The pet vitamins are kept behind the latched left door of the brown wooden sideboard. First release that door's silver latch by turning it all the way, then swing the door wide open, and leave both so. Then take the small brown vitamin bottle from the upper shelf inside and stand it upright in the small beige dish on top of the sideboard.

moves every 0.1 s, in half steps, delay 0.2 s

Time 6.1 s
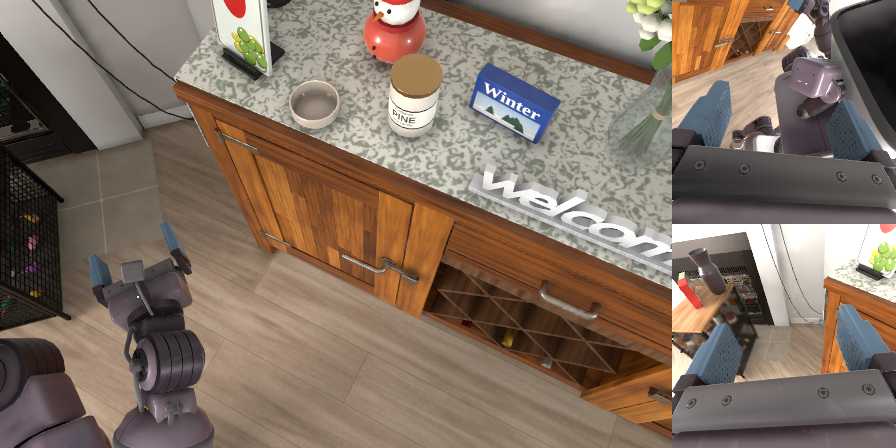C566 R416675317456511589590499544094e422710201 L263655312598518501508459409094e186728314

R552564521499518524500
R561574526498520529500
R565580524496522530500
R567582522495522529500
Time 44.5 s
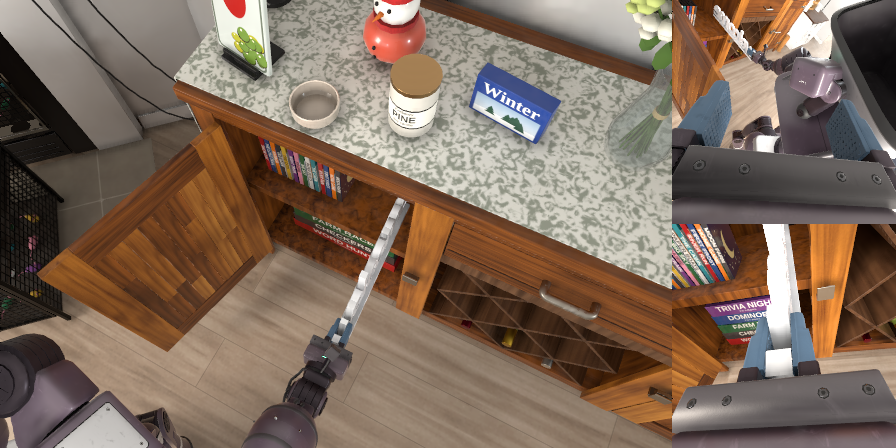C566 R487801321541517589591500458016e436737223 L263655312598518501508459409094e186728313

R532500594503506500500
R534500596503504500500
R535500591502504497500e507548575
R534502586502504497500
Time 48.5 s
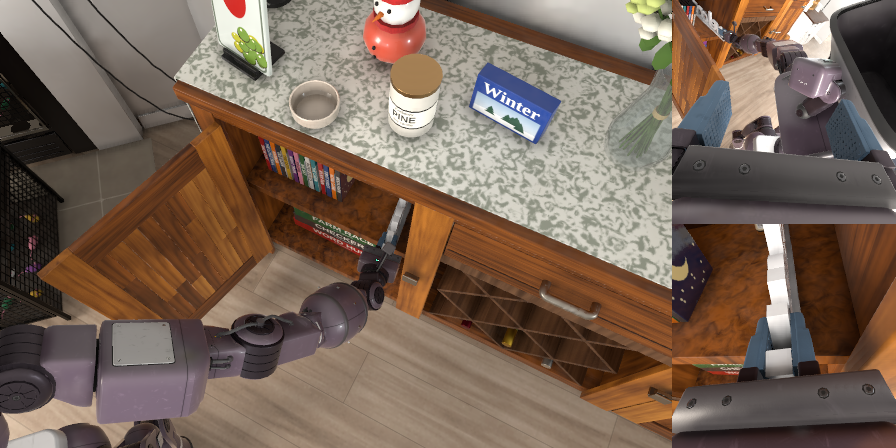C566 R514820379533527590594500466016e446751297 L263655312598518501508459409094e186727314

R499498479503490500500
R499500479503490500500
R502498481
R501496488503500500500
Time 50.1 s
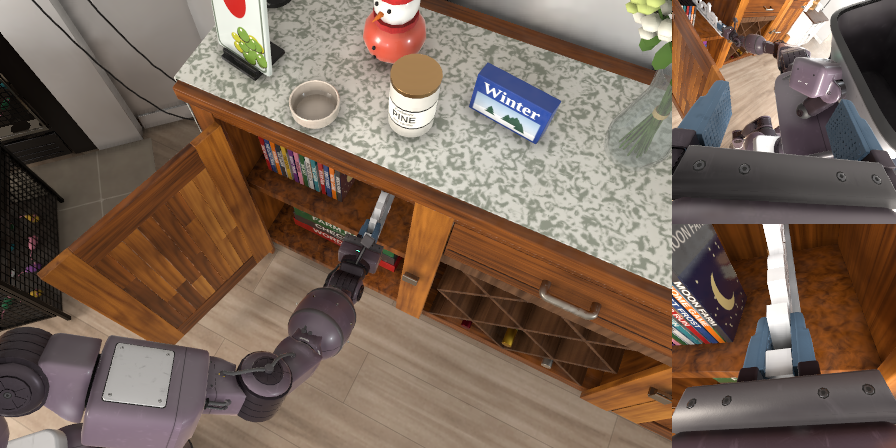C566 R501804383537516592593500463016e451746278 L263655312598518501508459409094e186728313

R455496538501504498500e440582501
R462496531501504498500e441574507
R466498527503504500500e464544510
R474496523504504498500e497504510
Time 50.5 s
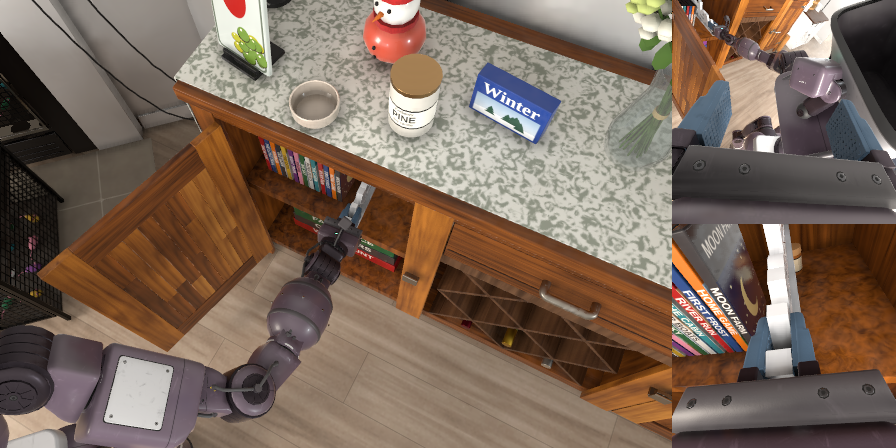C566 R491803392541516590591500458016e440763277 L263655312598518501508459409094e186727313

R483494512e511488506
Re506492499
Re498502499
hold
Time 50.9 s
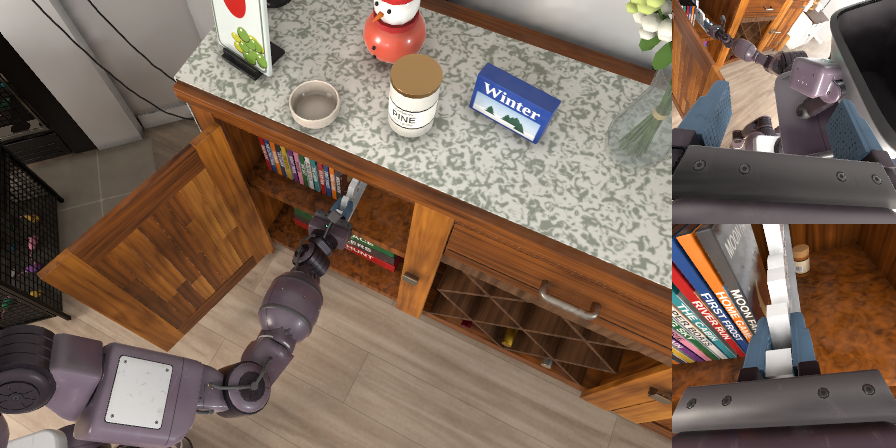C566 R486803396543515589590501456016e437767279 L263655312598518501508459409094e186727313

R500500500
R500502503500500500500
R501508508498500499500
R500516516497500500500
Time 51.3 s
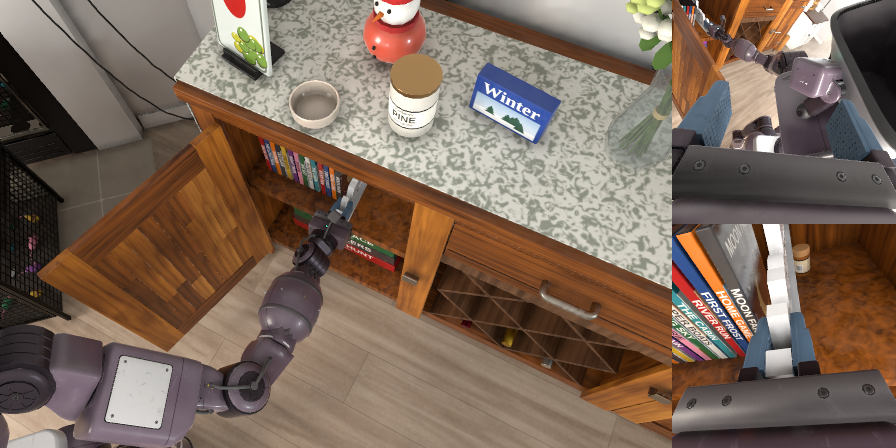C566 R487804396543516589590501456016e437767279 L263655312598518501508459409094e186728313

R501526521496500502500
R503532522496498502500e500498536
R502534520496498502500e503492535
R503538512495500503500e500494533
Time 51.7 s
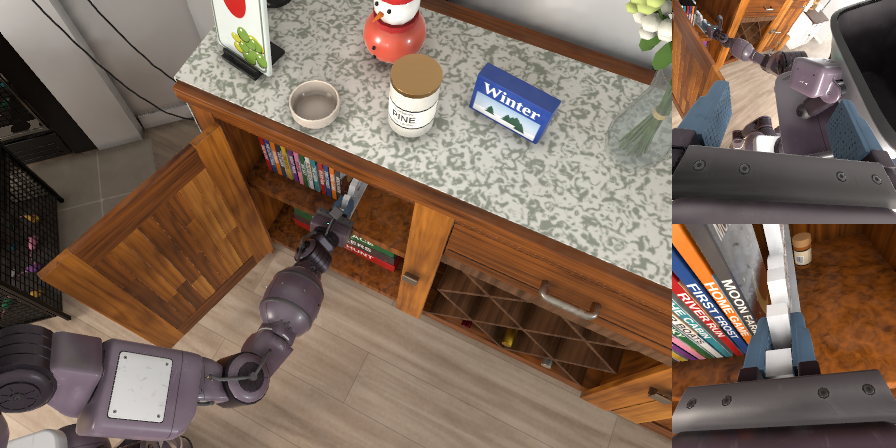C566 R487809400543519588590500457016e436768284 L263655312598518501508459409094e186728313

R501540508493502502500e498496532
R501536506494502501500e496502525
R498528506496502502500e491508518
R496514505499504502500e485514509
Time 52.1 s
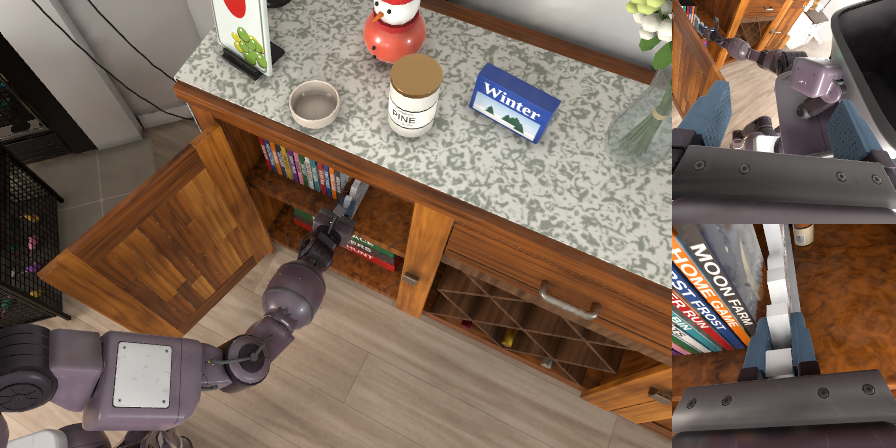C566 R488817403542525587590500457016e436767291 L263655312598518501508459409094e186727313

R495502503502508501500e482518501
R492500497501510498500
R488498496501510498500e483518489
R488494493503510500500e496506486
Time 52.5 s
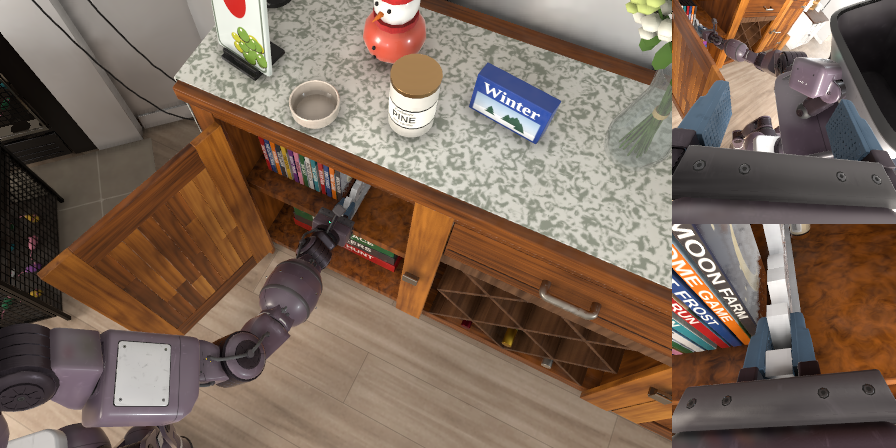C566 R487820403545527585588500453016e433770294 L263655312598518501508459409094e186727313

R489496489501512498500e507496485
R488498486501512498500e510494485
R486498486501512498500e505498484
R486496486500514500500e501502486
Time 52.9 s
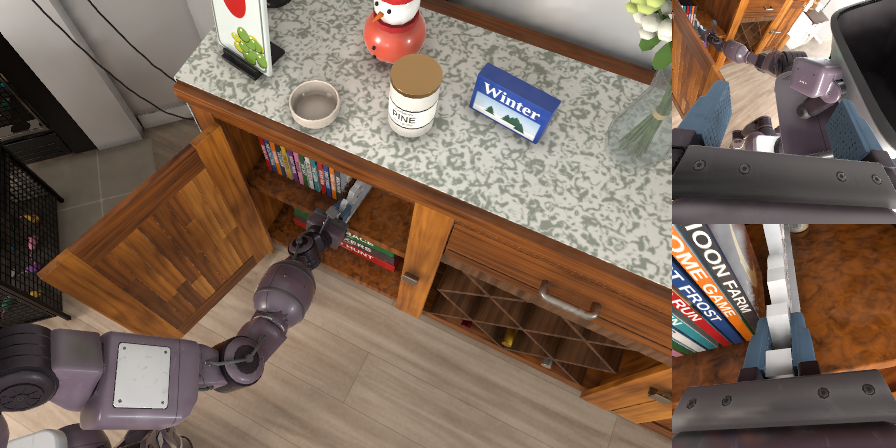C566 R485820402553527581584500445016e432771292 L263655312598518501508459409094e186728313

R484498488500514500500
R483498489503514500500
R483500489503514500500
R482498491501514498500
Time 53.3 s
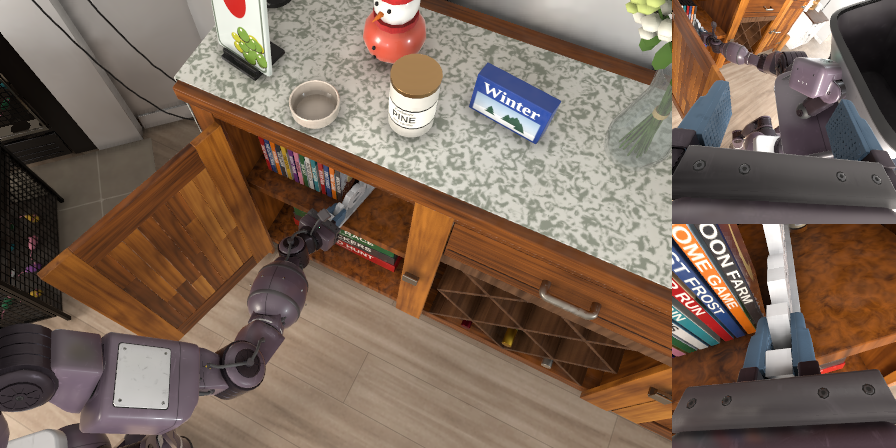C566 R482820399561527575577500437016e433771289 L263655312598518501508459409094e186728313

R482498491501512498500
R482498491501512498500
R483500492500514500500
R481500492500514500500
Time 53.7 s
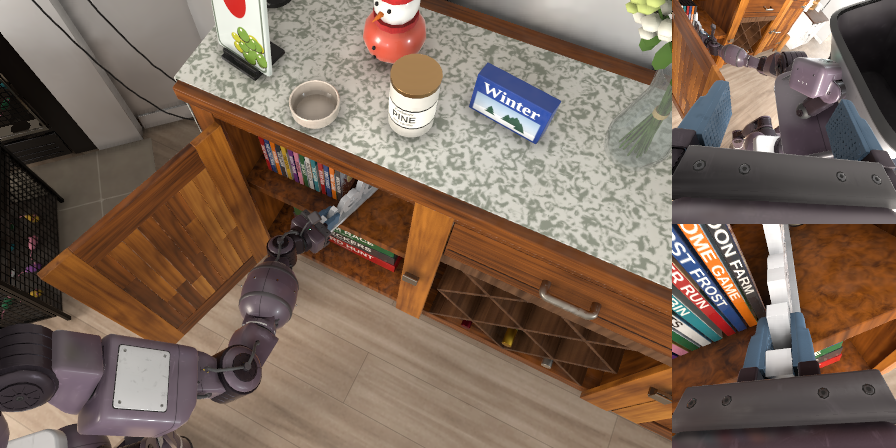C566 R478820396568527568571500429016e431773288 L263655312598518501508459409094e186728313

R479498494501514498500
R479498494501514498500
R480498497501514498500
R481500495501514498500
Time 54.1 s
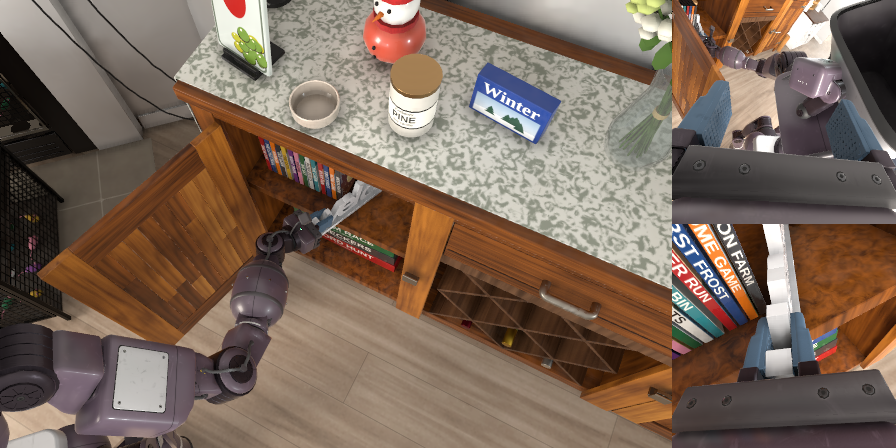C566 R473820395576527559561500421016e427776288 L263655312598518501508459409094e186728313

R484498498501510498500
R491496495
R497494495501498498500
R504488495502494497500
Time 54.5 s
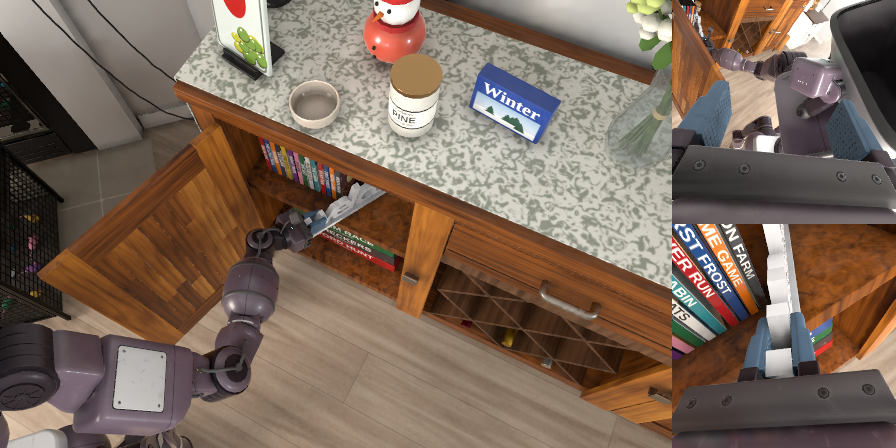C566 R470820394580527554556500417016e425779288 L263655312598518501508459409094e186728314

R508478496505492494500
R508458496507492491500
R509442495509492489500
R519440489507492491500
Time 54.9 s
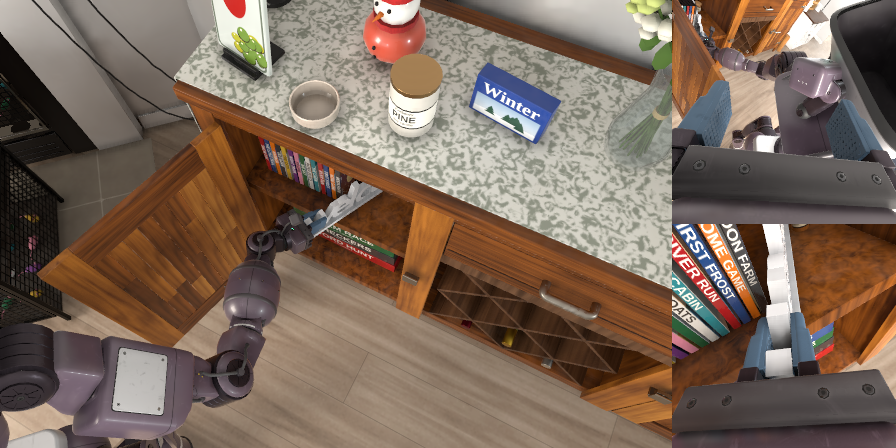C566 R471817393578524558559500419016e426777286 L263655312598518501508459409094e186728313

R532450482506488492500
R551468474505482494500
R566482468504476495500
R573490463502476497500
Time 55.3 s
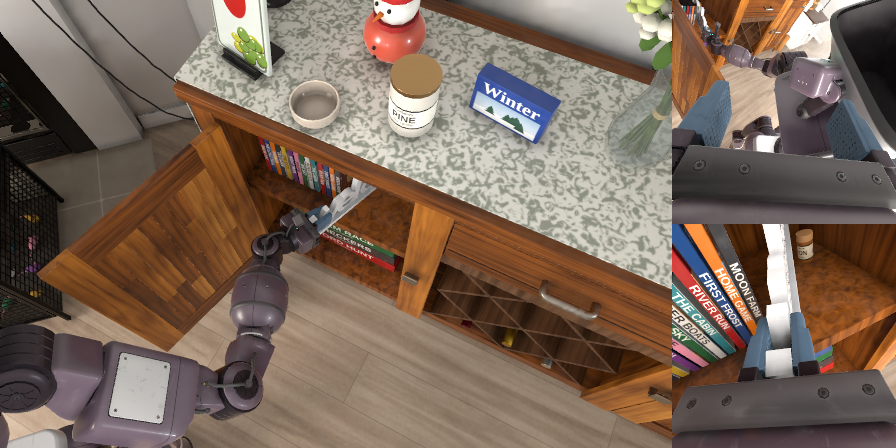C566 R476805390574517565566500425016e433772279 L263655312598518501508459409094e186728314

R570492463501478498500
R554494471501482498500e507488475
R535498482501488498500e500498484
R516500490e496502492
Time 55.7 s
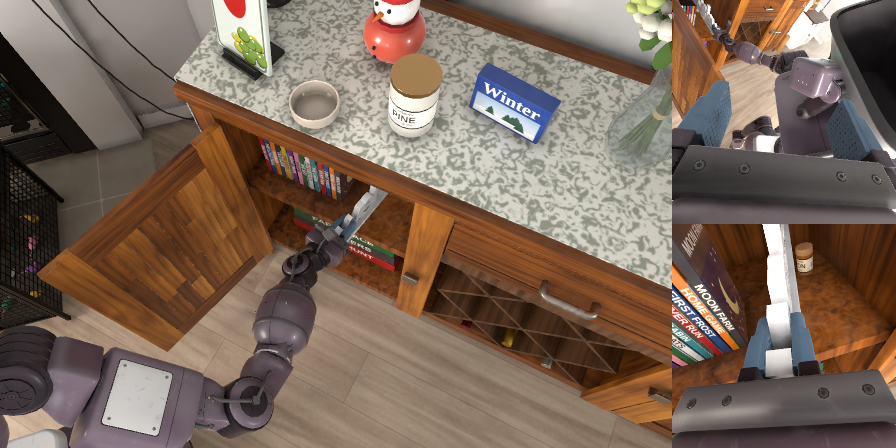C566 R491803383561516578579500438016e440764271 L263655312598518501508459409094e186728313

Re497504498
R501496498
Re496504499
hold
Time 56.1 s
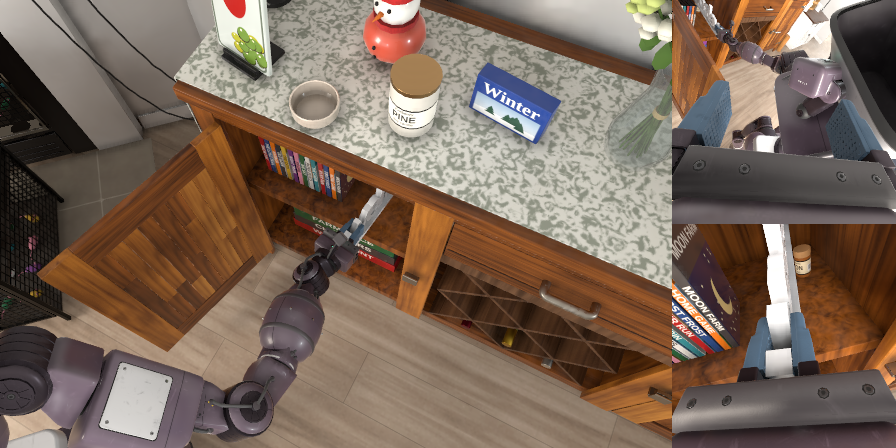C566 R494803381558516580581500441016e440763269 L263655312598518501508459409094e186727314

hold
R501502488
R504502475500498500500
R508504451e491502457
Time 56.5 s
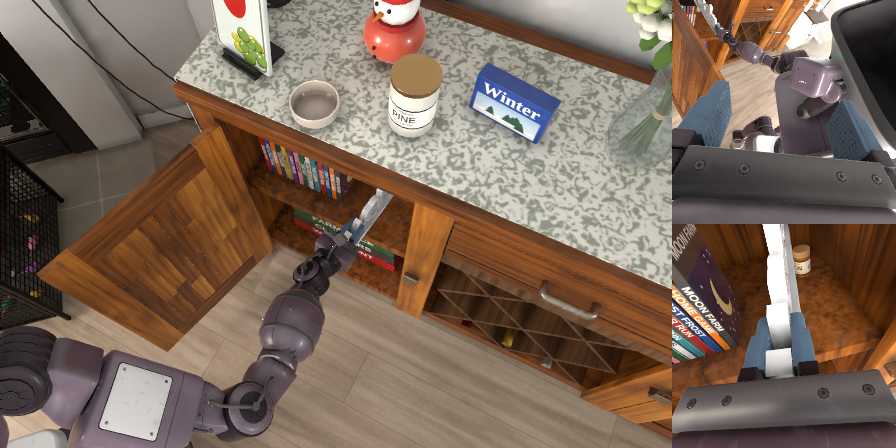C566 R494803381558515580581500441016e440763269 L263655312598518501508459409094e186728313

R512506433500496500500e485504442
R514512417499496502500e476508433
R517512414e471510434
R516514416499498502500e470510441
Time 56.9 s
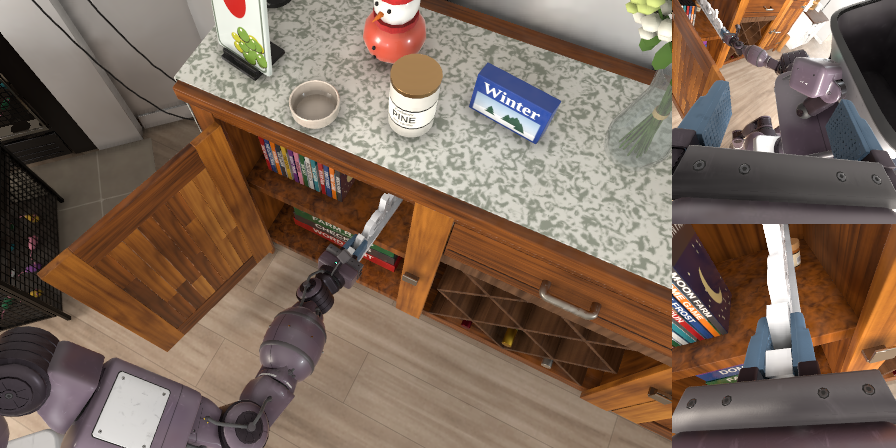C566 R496805369556517581582500443016e438763261 L263655312598518501508459409094e186728313

R515518426497498500500e484496452
R516526441497498500500e508476471
R513536457496498502500
R513542474495496503500
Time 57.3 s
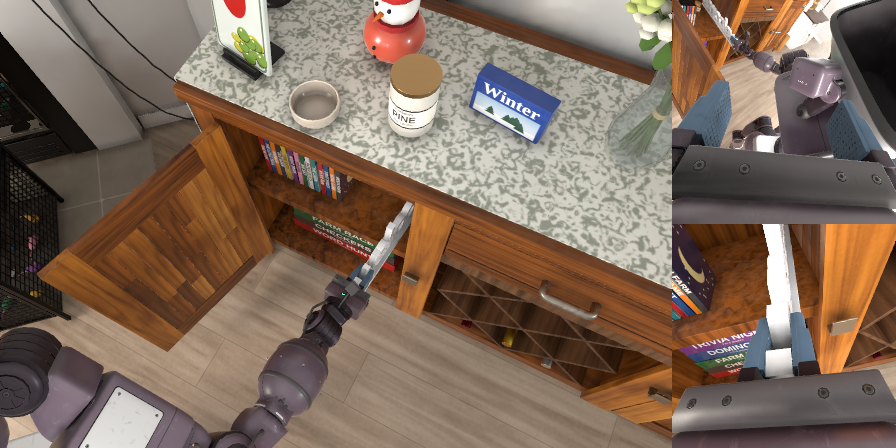C566 R500809352554520582583500445016e434764248 L263655312598518501508459409094e186728313

R516542490495496503500
R521532506496498502500
R523520523
R526508538499500502500
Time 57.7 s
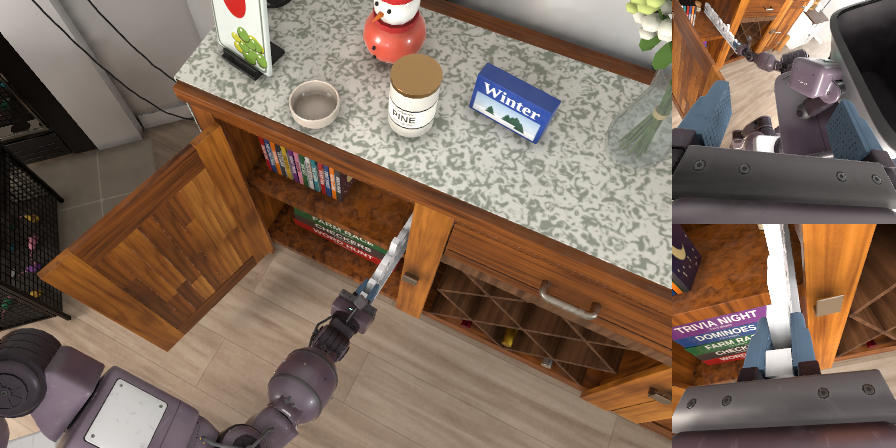C566 R503818347551525582585500447016e439757249 L263655312598518501508459409094e186727314

R530504546
R530500549
R530500549
R527500547
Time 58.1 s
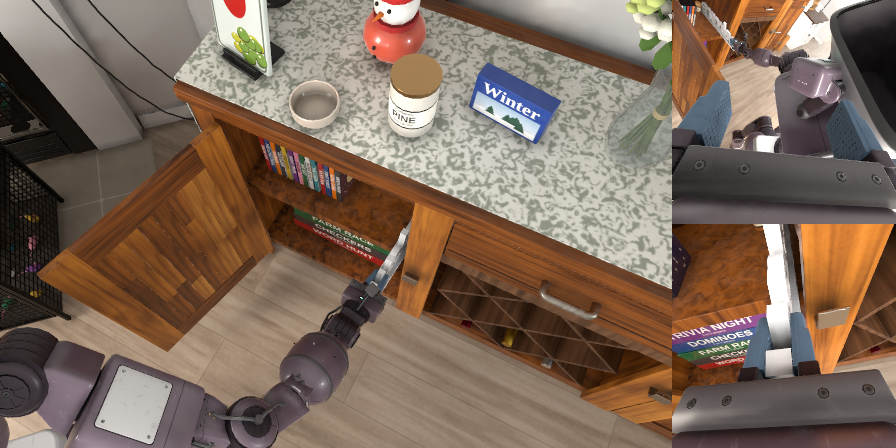C566 R509820355551527582585500447016e444756260 L263655312598518501508459409094e186727314

R525500543
R519498530
R512498520
R507500508
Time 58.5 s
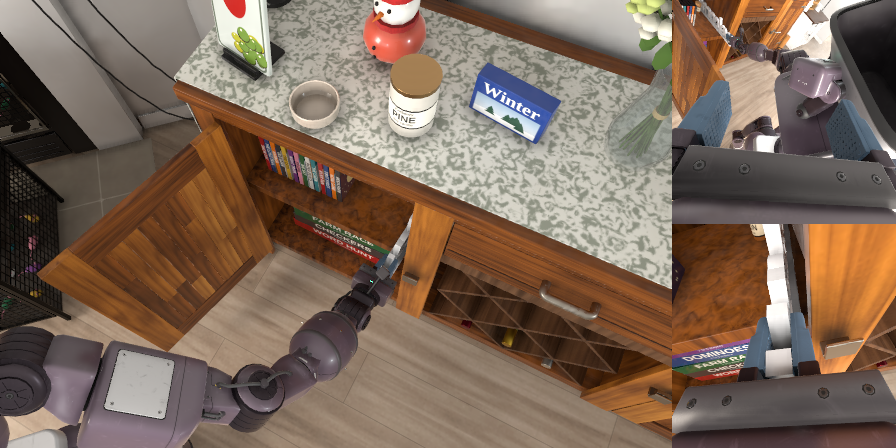C566 R515820365551527582585500447016e446755274 L263655312598518501509459409094e186728313

hold
hold
R498498499
hold
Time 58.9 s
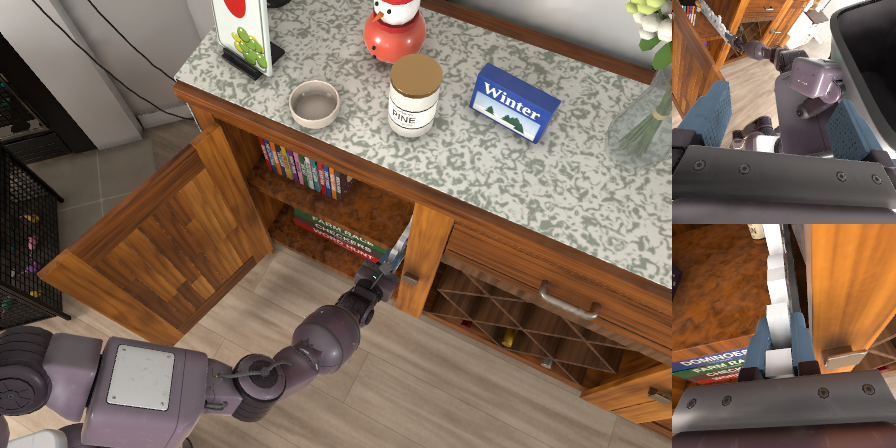C566 R516820367551527582585500447016e447754279 L263655312598518501509459409094e186728313

hold
R498498499501498498500
R500498497501494498500
R499498494501490498500
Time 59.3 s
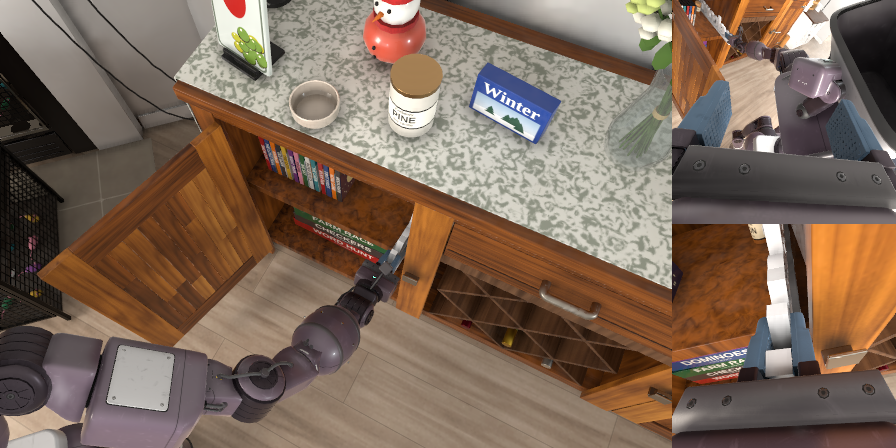C566 R516820367551527582585500447016e447754278 L263655312598518501508459409094e186728314

R496498492501488498500
R494498488501486498500
R496498486500486500500
R497498485500486500500
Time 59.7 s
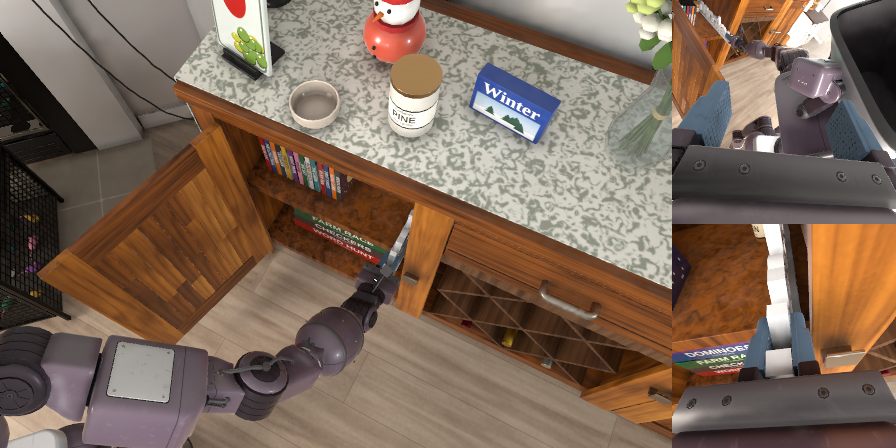C566 R515820365544527586589500454016e448751279 L263655312598518501508459409094e186728314

R496498486503486500500
R497500485503488500500
R497498488501488498500
R498498486501488498500
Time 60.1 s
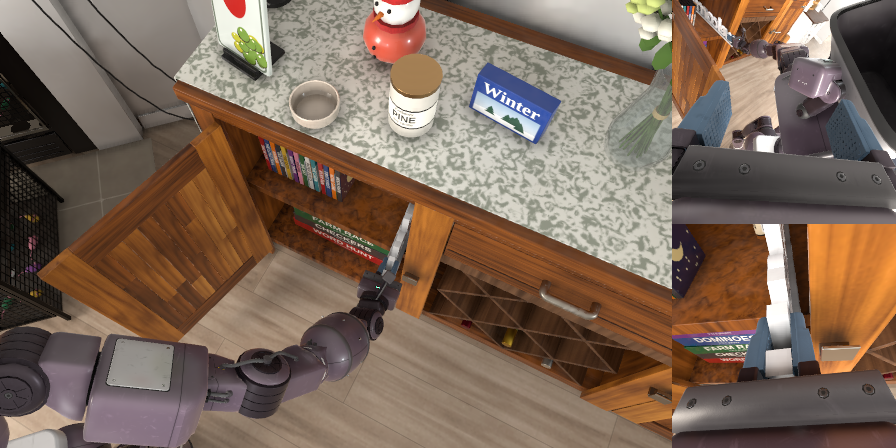C566 R514820362535527590593500464016e450748280 L263655312598518501508459409094e186728314

R500500484500486500500
R500500484500486500500
R500498487503488500500
R501498486503488500500
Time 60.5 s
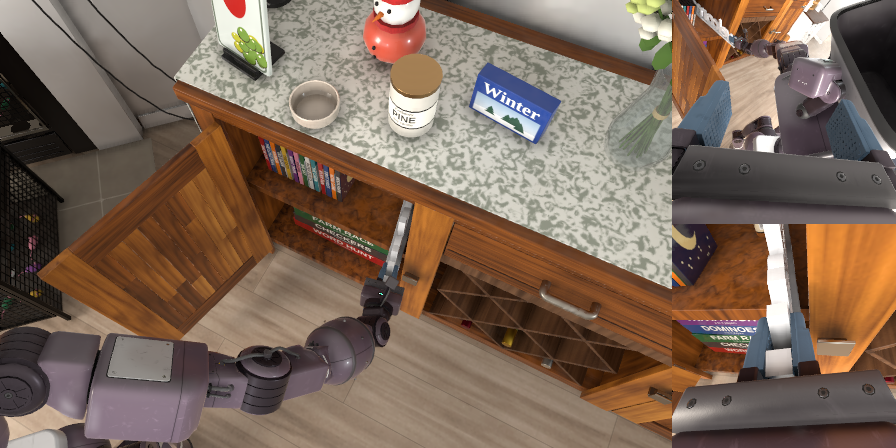C566 R514820359526527593596500473016e451746281 L263655312598518501508459409094e186728314

R501500486501486498500
R501498486501488498500
R501498486503490500500
R500498487
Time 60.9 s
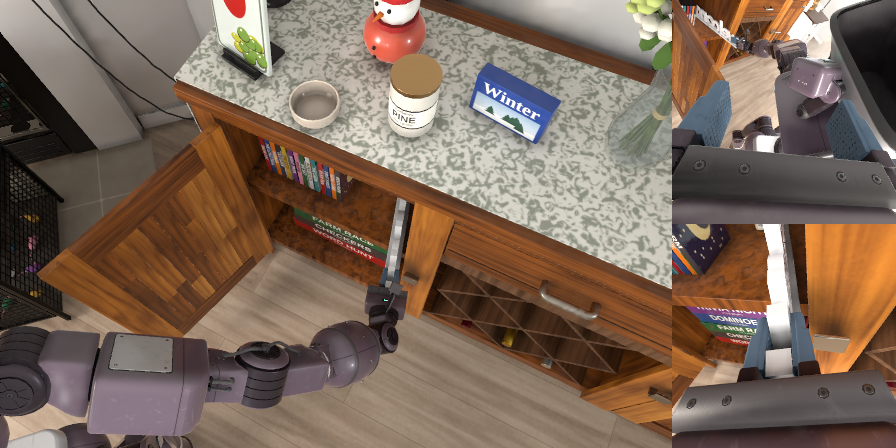C566 R514820356516527595599500483016e450747284 L263655312598518501508459409094e186728314

R498496493503502500500
R497490498503508500500
R494480501506508499500
R492462504510506497500
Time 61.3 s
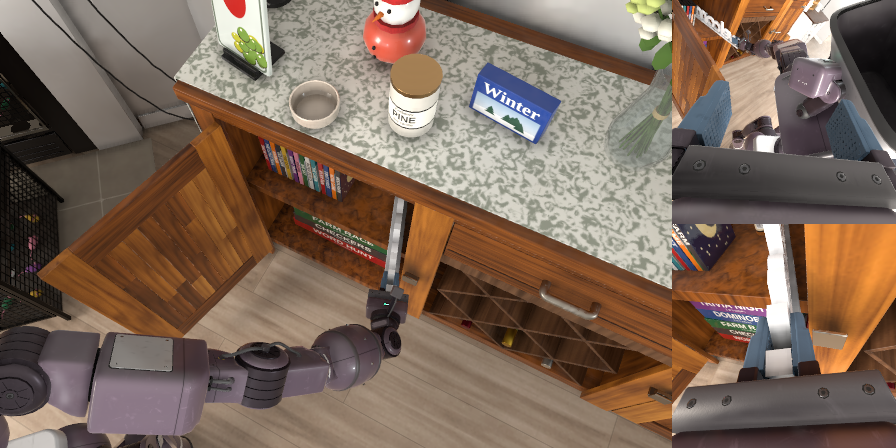C566 R514820354515526595599500485016e450748283 L263655312598518501508459409094e186728314

R491446505512506497500
R484442510512506497500e513458454
R472448519511506499500e507472452
R458466533508510499500e501490460
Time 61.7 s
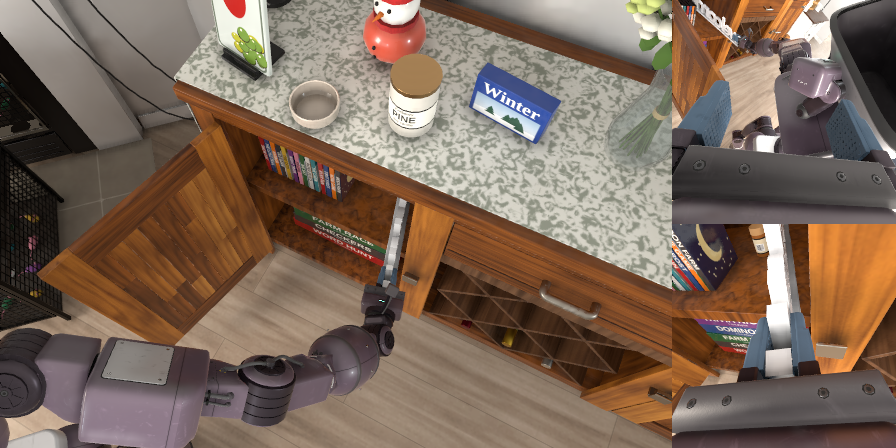C566 R512811355521520596598500479016e454740276 L263655312598518501508459409094e186728314

R443480547506512499500e491510463
R431490555503512500500
R428494555503512500500
R432498554503512500500
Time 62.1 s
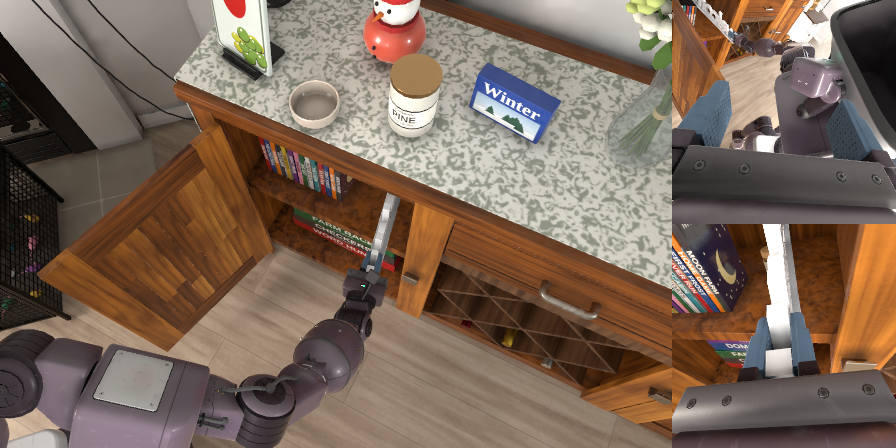C566 R502804363529516594596500471016e454737267 L263655312598518501508459409094e186728313

R436498552503512500500e439602477
R443496547503512500500e426610485
R449496539504510498500e443580501
R452494538502508497500e476534514
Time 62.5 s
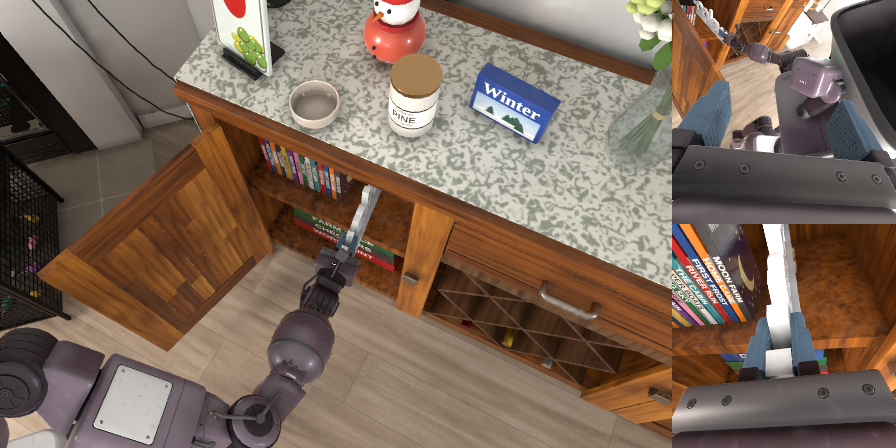C566 R487804375539517591592501460016e441760260 L263655312598518501508459409094e186728313

R460494532500508497500e499506517
R469496524
R483500512501502498500
hold
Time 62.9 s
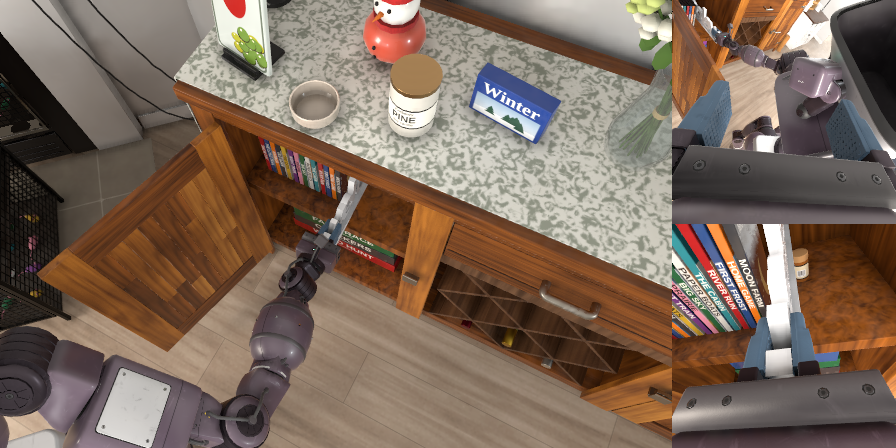C566 R479803382544516588589500455016e438764263 L263655312598518501508459409094e186727313

hold
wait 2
R500498500
R500496500
hold
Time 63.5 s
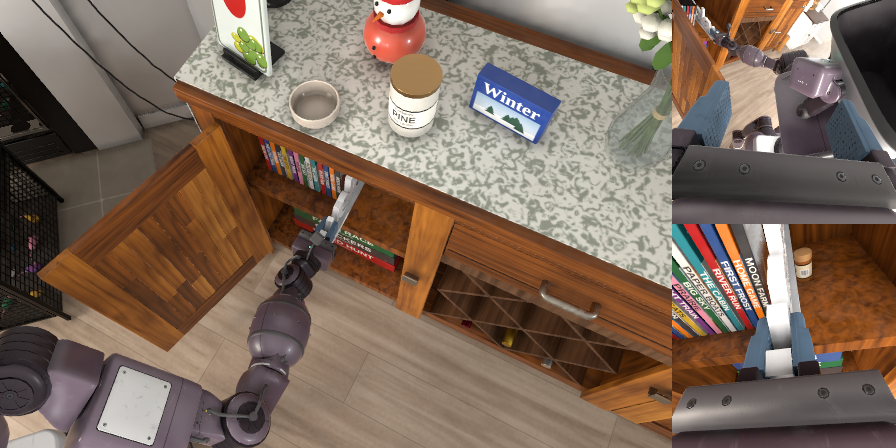C566 R478803383545516588589500455016e439764264 L263655312598518501508459409094e186727313

hold
hold
R503500510
R507504521
R511510537500500500500
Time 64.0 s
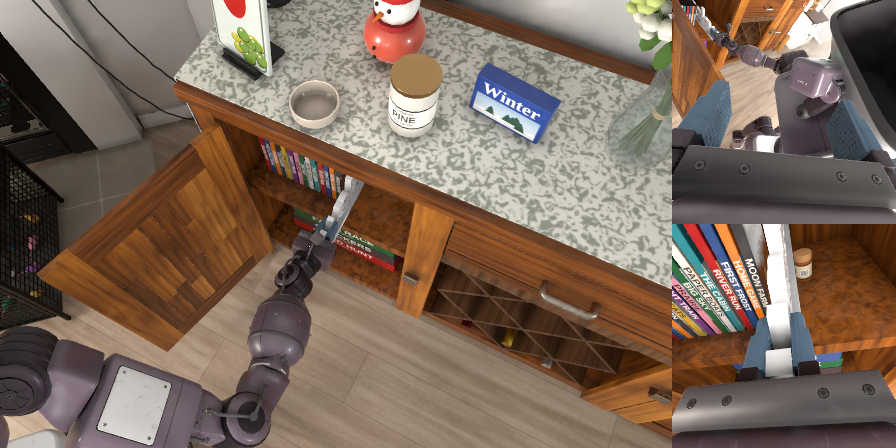C566 R478803383545516588589500455016e439763264 L263655312598518501508459409094e186727313

R515516545499502502500
R515524542496502502500
R510534529495500503500
R508540519495500503500
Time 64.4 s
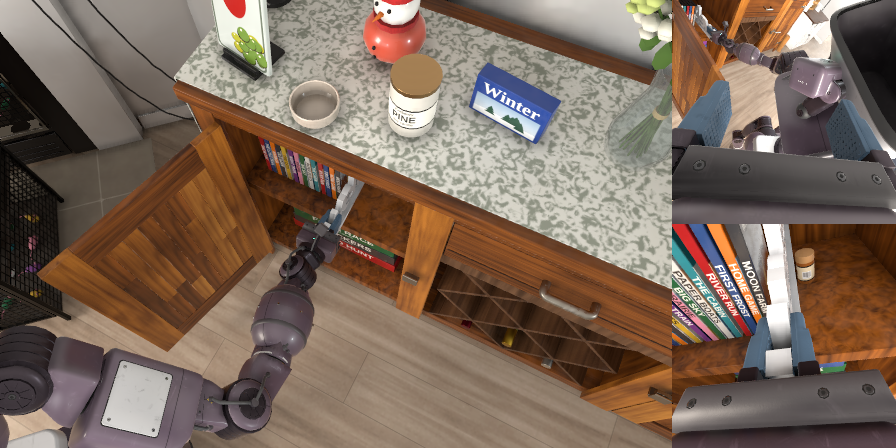C566 R480806390545517588589500454016e439765272 L263655312598518501508459409094e186727313

R504546511493500502500
R502542507493502502500
R501534506496502502500
R498518506499506502500
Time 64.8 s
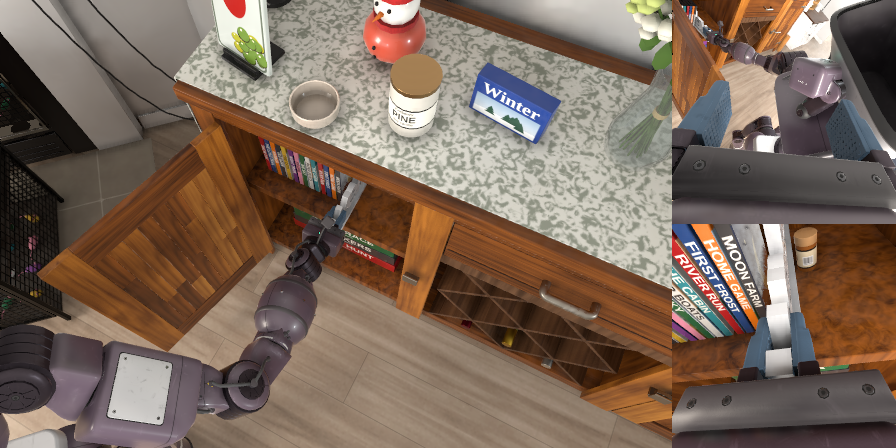C566 R482814395544523587589500454016e436768280 L263655312598518501509459409094e186727313

R495510503499512502500
R492500501500516500500
R487498497501518498500
R484498498501522498500
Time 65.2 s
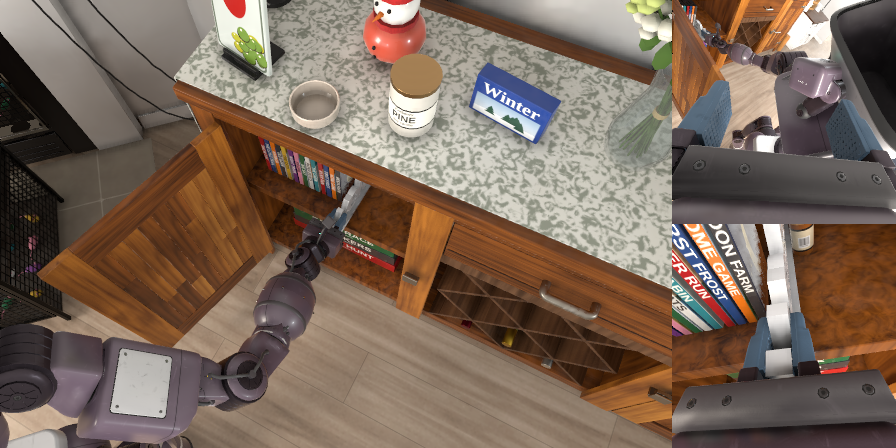C566 R482820396548527583586500450016e436769284 L263655312598518501509459409094e186727313

R483498499501524498500
R483498499500522500500
R483500499502522501500
R482498501503522500500
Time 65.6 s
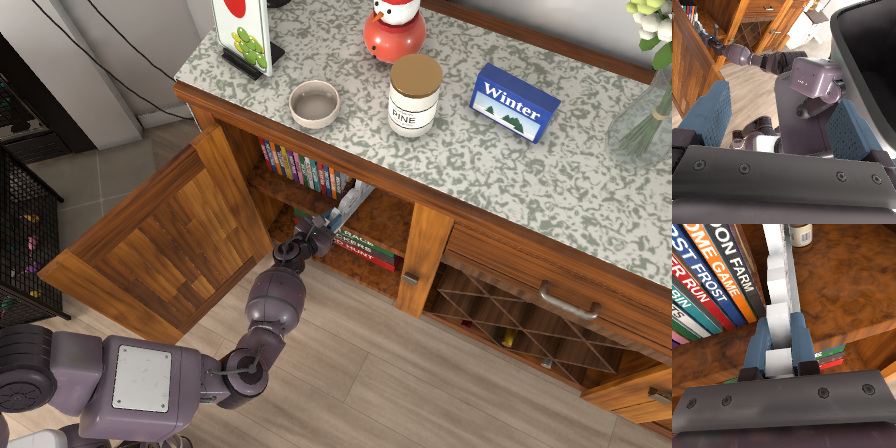C566 R479820395562527574577500436016e435769285 L263655312598518501508459409094e186728313

R480498502501524498500
R483498502501524498500
R485498503501522498500
R483498505501520498500
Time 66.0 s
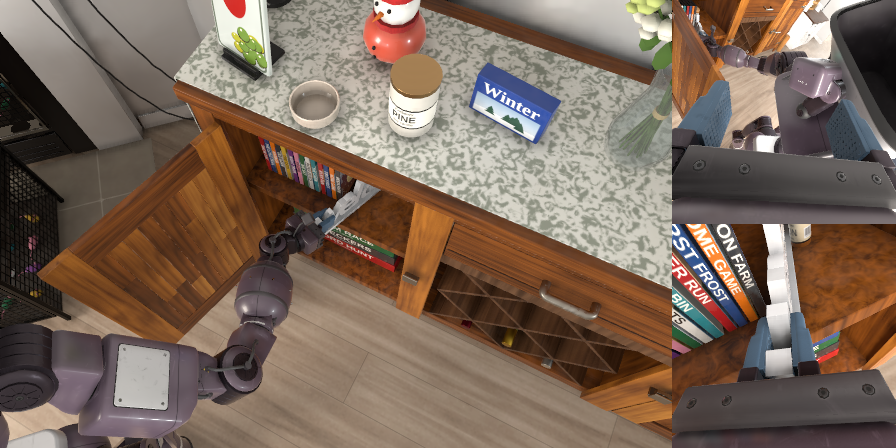C566 R475820395573527562565500424016e431773288 L263655312598518501508459409094e186728313

R481500505501522498500
R482500506501522498500
R482498506500522500500
R482498506500522500500
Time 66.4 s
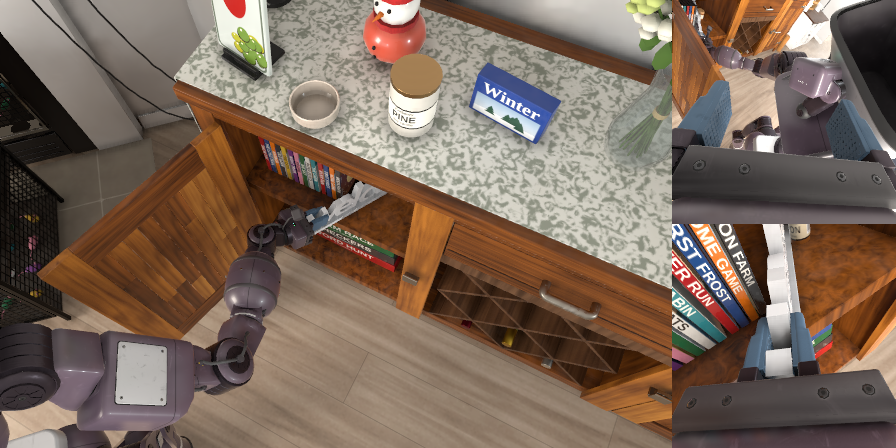C566 R471820396583527549551500414016e425778293 L263655312598518501508459409094e186727313

R483500509501522498500
R484500510500520497500
R487498507500516497500
R490496503
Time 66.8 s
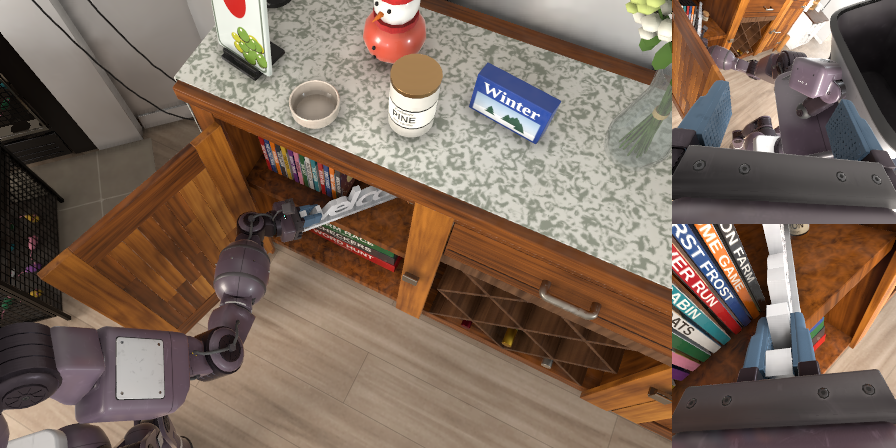C566 R468820398590527534535500406016e419781300 L263655312598518501508459409094e186727313

R496496499
R501490496502494497500
R502482494502492494500
R506466492502492491500
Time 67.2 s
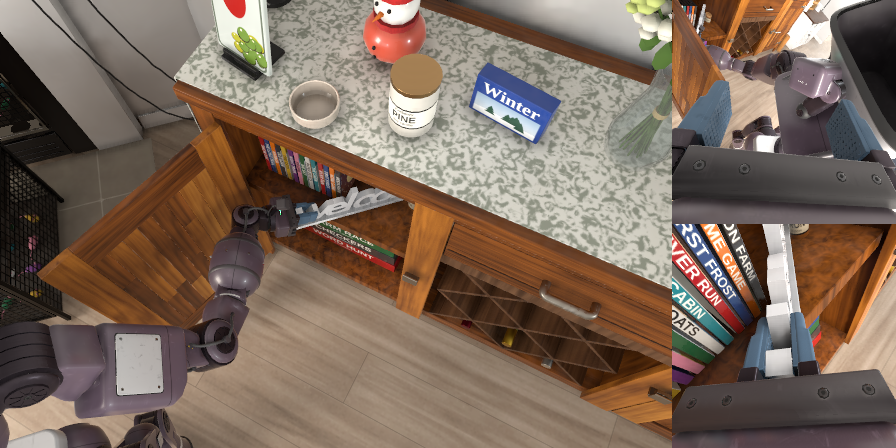C566 R466820398592527528529500404016e416782303 L263655312598518501508459409094e186728313

R507448495504492488500
R511442486504490488500
R513444474504488488500
R522460453505480491500
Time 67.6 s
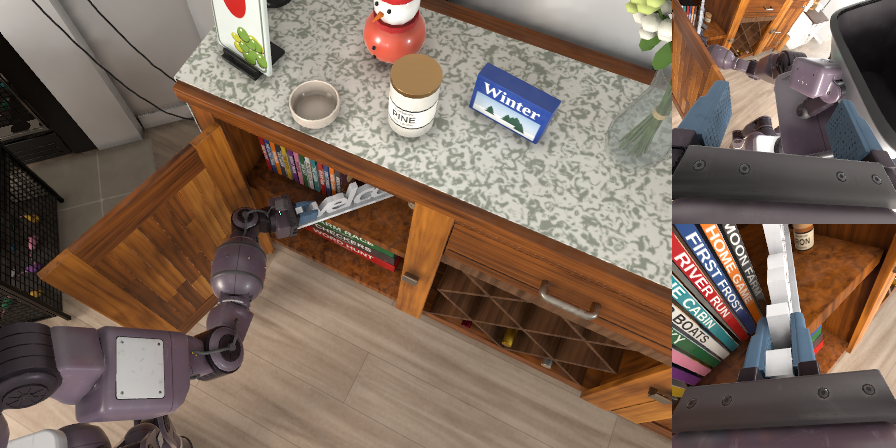C566 R467813397592522534534500406016e420780298 L263655312598518501508459409094e186728313

R528476438502472494500
R533490426501466496500
R532494424501464498500
R532496424501466498500
